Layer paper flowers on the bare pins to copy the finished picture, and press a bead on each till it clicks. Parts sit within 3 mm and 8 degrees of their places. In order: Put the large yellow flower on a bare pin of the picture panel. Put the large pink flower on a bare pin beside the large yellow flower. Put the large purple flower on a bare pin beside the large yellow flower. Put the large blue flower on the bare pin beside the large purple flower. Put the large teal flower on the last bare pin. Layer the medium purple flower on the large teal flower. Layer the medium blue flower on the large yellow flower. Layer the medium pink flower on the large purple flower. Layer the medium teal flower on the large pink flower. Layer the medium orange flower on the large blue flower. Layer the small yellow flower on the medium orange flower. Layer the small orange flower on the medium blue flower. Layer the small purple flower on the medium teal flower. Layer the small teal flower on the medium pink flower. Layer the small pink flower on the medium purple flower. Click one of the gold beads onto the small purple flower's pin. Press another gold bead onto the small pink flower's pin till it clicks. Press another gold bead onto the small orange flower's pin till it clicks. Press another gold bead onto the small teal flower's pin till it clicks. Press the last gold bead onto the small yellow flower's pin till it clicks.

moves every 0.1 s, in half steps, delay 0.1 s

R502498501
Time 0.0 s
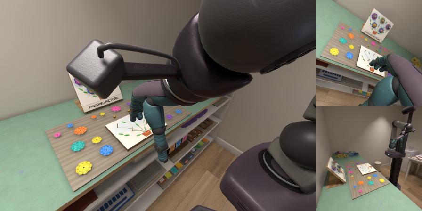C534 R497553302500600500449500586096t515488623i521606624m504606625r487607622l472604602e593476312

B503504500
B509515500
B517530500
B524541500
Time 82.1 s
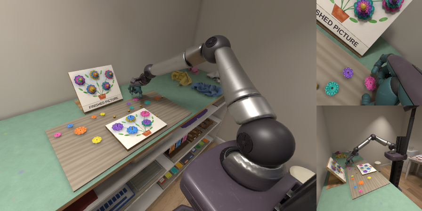C534 R471624457501600500423500564029t516516607i516578608m506543574r490540566l479540559e558536394

R504510530
R502510512
R500508500
R499506497
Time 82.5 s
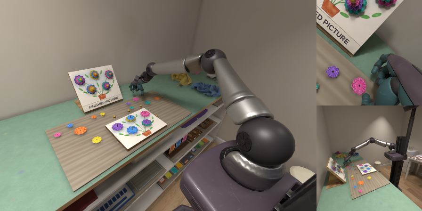C534 R471625463500600499420500561029t516516607i516578608m506543574r490540566l479539559e558541396

hold
hold
hold
hold
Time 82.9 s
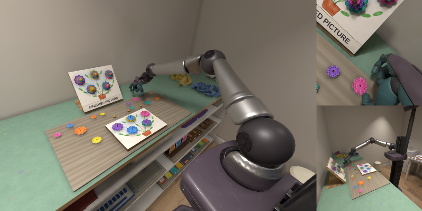C534 R471626463500600500420500561029t516516607i516578608m506543574r490540566l479539559e558542396

hold
hold
hold
R499498497
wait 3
R503508499i500501500
R503520499
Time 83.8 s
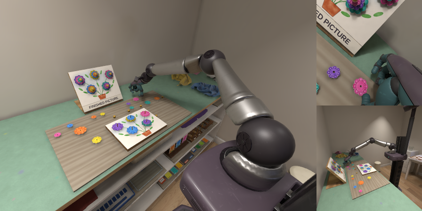C534 R471626463500600500420500561029t516516607i516578608m506543574r490540566l479539559e558542396

R503530499
R501532498
R501534498
R503532499
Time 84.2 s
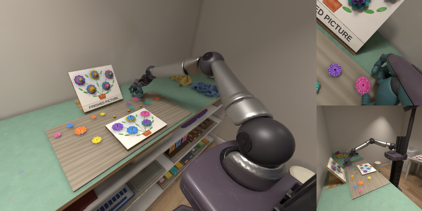C534 R471631463500600500420500561030t516516607i516579608m506543574r490540566l479539559e557544396

R503524499
R503514499
R501506498
hold
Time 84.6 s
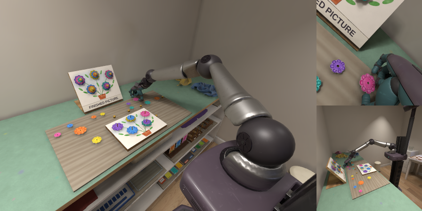C534 R471636463500600500420500561030t516516607i516579608m506543574r490540566l479539559e556547397

hold
hold
Rt501504500i501495500
Rt501505500
Ri501495500
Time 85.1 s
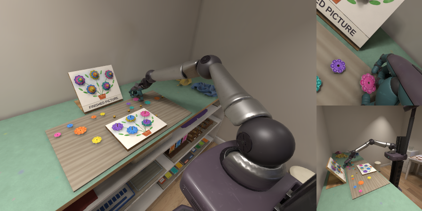C534 R471636463500600500420500561027t516518607i516576608m506543574r490540566l479539559e556547397

Rt500504500i500495500
Ri500495500
Ri500495500
Rt500498499i500499499
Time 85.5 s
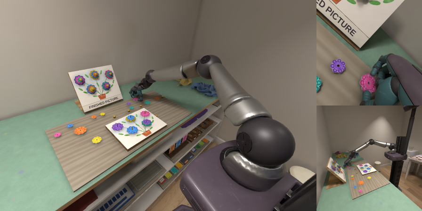C534 R471636463500600500420500561020t516522607i517571608m506543574r490540566l479539559e556547397

Rt500501499i501497499m500500499r500500499
Rt500504498i501495498m500500497r500500497l500500497
Rt500506498i501495498
Rt500506498i501492497m500500497r500500497
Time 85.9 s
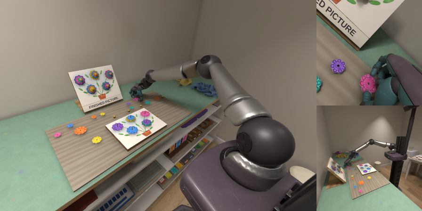C534 R471636463500600500420500561020t517521607i517570608m506543572r490540564l479540557e556547397

R501494498t500506498m500500497r500500497l501501498
R501488498m500500497r500500497l501501498
R501474498m500500497r500500497l501501498
R501460494m500500497r500500497l500500498
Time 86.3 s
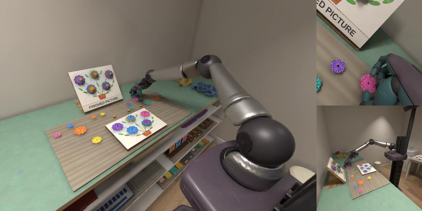C534 R471635463500600500420500561020t517521607i517570608m506543569r490540561l479540555e556547397

R499440478500498500500
R495424456500496500500m500500497r500501497l500500498
R489420425500494500500e515416476
R483430399500492500500e514408467
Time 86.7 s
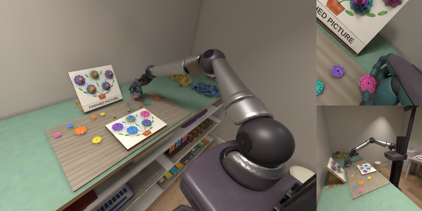C534 R470625459500600500420500560020t517521607i517570608m506543565r491540558l479541552e558535394

R479456378500490500500m500501498r499501499l500501499e503412464
R480478371500490500500e489420460
R479494369500490500500e476424455
R479498369500490500500m500501500r500502499e467430451
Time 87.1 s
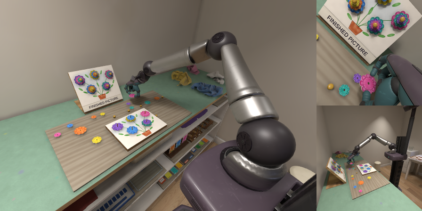C534 R466617439500600501416500555021t517521607i517570608m506544563r490541557l478542551e557520386

R479498369498490499500
R479498369498490499500
R479498369498490499500
R480500369500490500500
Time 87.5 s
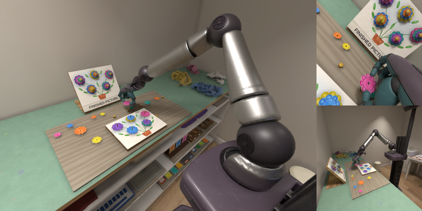C534 R463617419500600500414500551021t517521607i517570608m506545563r490543556l478542551e552511379

R480500371500492500500
R481500378500492500500
R485500400498492499500
R491504426
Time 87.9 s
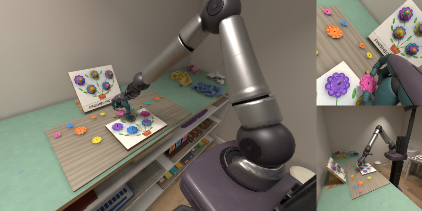C534 R459618394500600500411500545021t517521607i517570608m506545563r490543556l478542551e537498360

R496508459
R500512480
R501510492
R503508497
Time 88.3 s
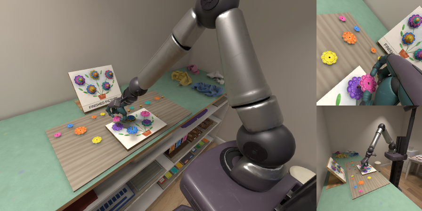C534 R457619387500600500410500544021t517521607i517570608m506545563r490543556l478542551e533497355

hold
hold
hold
hold
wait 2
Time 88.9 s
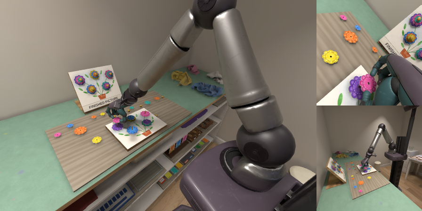C534 R457620387500600500410501544021t517521607i517570608m506545563r490543556l478542551e532498355

R504500502
hold
hold
R503498499
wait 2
R503510499
R501520498
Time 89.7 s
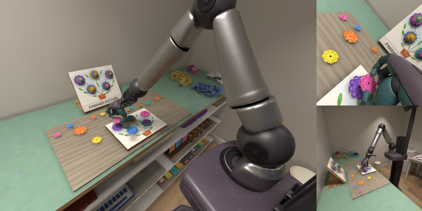C534 R458620387500600500410501544021t517521607i517570608m506545563r490543556l478542551e531498355

R501522498
R500516500
R503512499502500501500
R503510499
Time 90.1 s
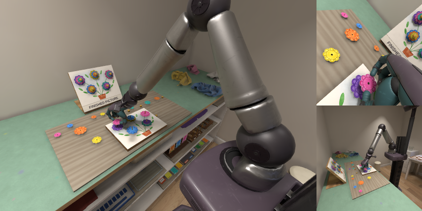C534 R457623387501600499410501544021t517521607i517570608m506545563r490543556l478542551e528499354

R501514498
R503516499
R502520501
R502520501
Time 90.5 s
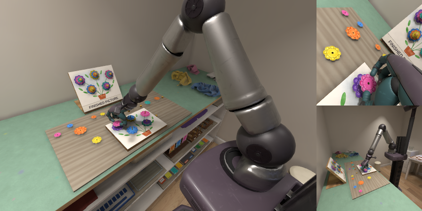C534 R457626387500600500410500544021t517521607i517570608m506545563r490543556l478542551e524500352

R503516499
R503508499
hold
R503500499
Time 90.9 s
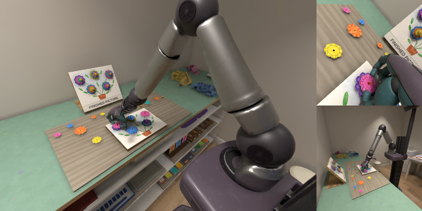C534 R457629387500600500410500544021t517521607i517570608m506545563r490543556l478542551e521502352

hold
hold
hold
R503496499t500505498i501494498
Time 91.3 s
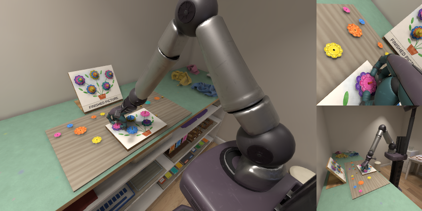C534 R457629387500600500410500544021t517521607i517570608m506545563r490543556l478542551e521502351

R503492499t500502499i500498499
R503480499t500499500i500501500
R505470504t500497500i500503500
R512468518500504500500t498495501i500505500
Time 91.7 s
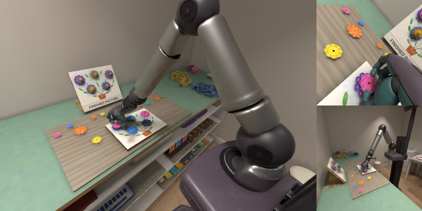C534 R457628387500600500410500544022t517521607i517571608m506545563r490543556l478542551e522502352

R523476538499508502500t499495501i499507500m500499504r500499502l500498502
R537486566499514502500t499497500m500498507r500498506l500498506
R548492591500518500500i499502500m500498508r500499504l500499504
R556496607500522500500m500500506r500499503l500500502
